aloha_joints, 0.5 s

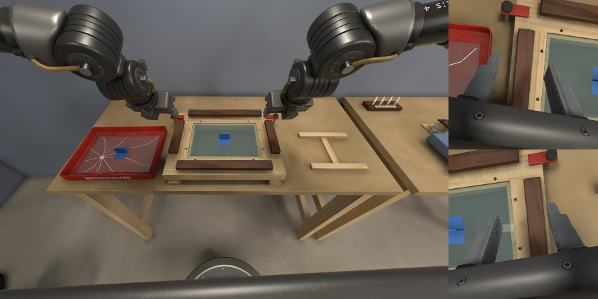R joints 122 29 -112 122 -70 -14 -1, 562 -189 176, 56 3 -83, 5 -100 0, 54. L joints 120 28 -111 119 -66 -14 -8, 576 167 177, 56 -9 -82, -14 -99 1, 54. Torso joints 689. Base. Head -2 50. Camera 127 -3 520, 64 -3 -77, -4 -100 0
[2.099, 0.484, -1.945, 2.079, -1.151, -0.245, -0.145, 0.49, 2.122, 0.499, -1.954, 2.137, -1.216, -0.241, -0.014, 0.49, 0.689, 0.000, 0.000, 0.000, -0.043, 0.874]

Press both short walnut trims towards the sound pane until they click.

[2.113, 0.401, -1.944, 2.052, -1.208, -0.230, 0.005, 0.49, 2.162, 0.477, -2.001, 2.141, -1.227, -0.225, 0.096, 0.49, 0.688, 0.000, 0.000, 0.000, -0.042, 0.874]
